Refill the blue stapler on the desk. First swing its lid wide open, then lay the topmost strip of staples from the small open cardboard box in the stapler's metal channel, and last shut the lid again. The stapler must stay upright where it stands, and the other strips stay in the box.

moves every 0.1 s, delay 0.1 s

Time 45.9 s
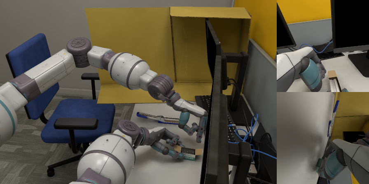C527 R543657437586546477525501597018t521531653i523585655m509554584e454612318 L561648445516588456402519503000t529446600i526441653m508446593e432590534

L492505493503500502500
Rm500500497 L489508489504499502500
L488509488504499502500
Rm500501498 L489511491503500502500
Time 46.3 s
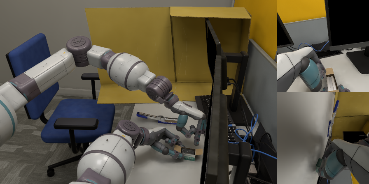C527 R543657437586546477525500597017t522532653i523585655m509554580e454612318 L557650442514591460401517503000t529446600i526441653m508446593e433588533

L491511494
L494509496501500501500
L497506498
Rm500501499 L500503499
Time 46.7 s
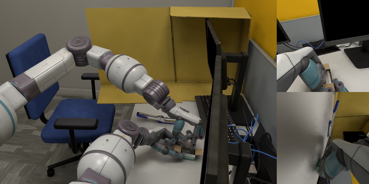C527 R543657437586546477525501597018t522532653i523585655m509555579e454612318 L554654440513591462401516504000t529446600i526441653m508446593e433588533

Li499498501
hold
hold
L498502501i500499500
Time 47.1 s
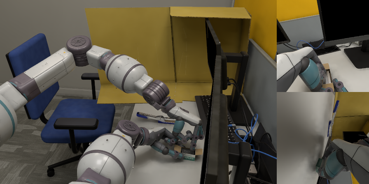C527 R543657437586546477525501597018t522532653i523585655m509556578e454612318 L554654440513591462401516504000t529446600i526440654m508446593e433588533

L497501501
L496501501
L497500501i499498501
L497500501
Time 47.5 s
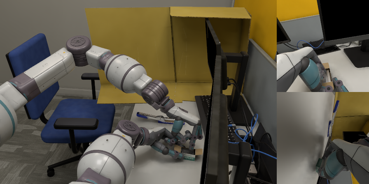C527 R543657437586546477525501597018t522532653i523585655m509556578e454612318 L553654440513591462401515504000t529446600i526440654m508446593e432588533

L498499501i500499500
hold
L500499500
L503499499i500502500
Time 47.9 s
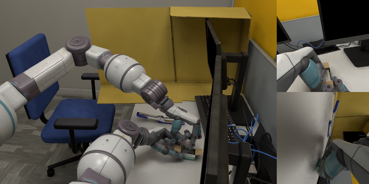C527 R543657437586546477525501597018t522532653i523585655m509556578e454612318 L553653441513592462401515504000t530445600i526440654m508446593e432588534

L506498499i500503499
L507500498i500502500
L507500498i500499500
L505501499
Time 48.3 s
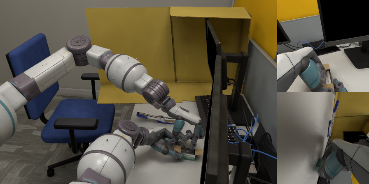C527 R543657437586546477525501597018t522532653i523585655m509556578e454612318 L555653440513592462401515504000t530446600i526440654m508446593e433587532

L504501500
L501502500
L500502500i500498501
L499503500
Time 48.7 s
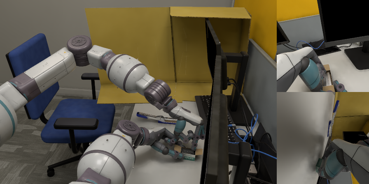C527 R543657437586546477525501597018t522532653i523585655m509556578e454612318 L556653440513592462401515504000t529446600i526441653m508446593e434587532

L499504500
Li499499500
L499502500
hold
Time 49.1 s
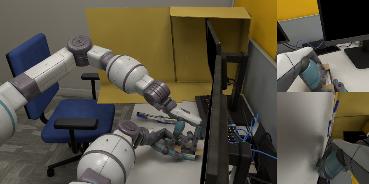C527 R543657437586546477525501597018t522532653i523585655m509556578e454612318 L555654440513592462401515504000t529446600i526441653m508446593e434587532

Li499498501
hold
hold
hold
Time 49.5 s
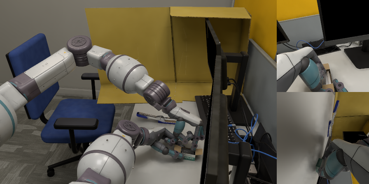C527 R543657437586546477525501597018t522532653i523585655m509556578e454612318 L555654440513591462401515504000t530446600i526440654m508446593e434587532

L500501500i500501500
L499501500
hold
L499500501
hold
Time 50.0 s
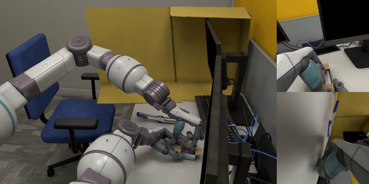C527 R543657437586546477525501597018t522532653i523585655m509556578e454612318 L555654440513591462401515504000t530446600i526439654m508446593e433587532

L499499500
L500497500
L499495500
L499493499500501500500
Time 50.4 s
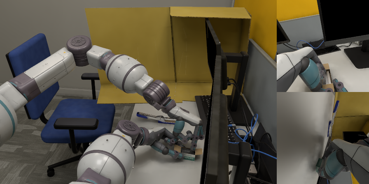C527 R543657437586546477525501597018t522532653i523585655m509556578e454612318 L555653440513592462401515504000t530446600i526439654m508446593e433587532

L498493497500505500500i500502499
L497493494500509500500
L496495492500513500500
L495496490500516500500
